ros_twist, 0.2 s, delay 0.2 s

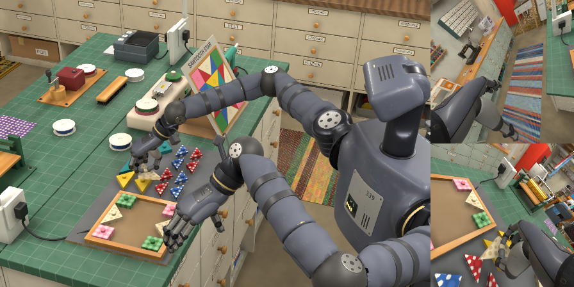R 502 -583 928, 0 -1 -100, 98 -17 0, 2, tips 17 34 106, 19 58 108, 7 44 63, -10 42 56, -22 42 51. L 536 -7 1171, 0 0 -100, -100 0 0, 96, tips 15 12 123, 21 -106 124, 4 -106 125, -13 -107 122, -28 -104 102. Camera 851 926 2064, -30 -78 -56, -94 35 1

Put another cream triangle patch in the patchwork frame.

right_twist: {linear: {x: 0.033, y: 0.178, z: -0.027}, angular: {x: 0.00, y: 0.01, z: 1.04}}
right_gripper: {position: 0.000}
right_thumb: {thumb_x: 0.000, thumb_y: 0.000, thumb_z: 0.000}
right_index: {index_x: 0.000, index_y: 0.000, index_z: 0.000}
right_middle: {middle_x: 0.000, middle_y: 0.000, middle_z: 0.000}
right_ring: {ring_x: 0.000, ring_y: 0.000, ring_z: 0.000}
right_little: {little_x: 0.000, little_y: 0.000, little_z: 0.000}
left_twist: {linear: {x: 0.000, y: 0.000, z: 0.000}, angular: {x: 0.00, y: 0.00, z: 0.00}}
left_gripper: {position: 0.096}
left_thumb: {thumb_x: 0.000, thumb_y: 0.000, thumb_z: 0.000}
left_index: {index_x: 0.000, index_y: 0.000, index_z: 0.000}
left_middle: {middle_x: 0.000, middle_y: 0.000, middle_z: 0.000}
left_ring: {ring_x: 0.000, ring_y: 0.000, ring_z: 0.000}
left_little: {little_x: 0.000, little_y: 0.000, little_z: 0.000}
